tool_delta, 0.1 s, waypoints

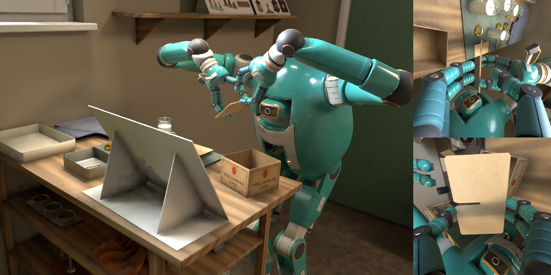R 103 302 1236, 54 71 -45, -55 71 44, 76, tips 0 -50 146, 12 44 147, -12 44 147. L 117 244 1150, -43 70 57, -55 -71 45, 25, tips 0 22 145, 12 -20 147, -12 -20 147. Base. Camera 546, 1 32 95, 100 -4 0

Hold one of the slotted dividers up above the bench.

R500501499500500500485t500505500i500496500m500496500 L498497525500500500492t500497500i500504500m500504500 B500500500
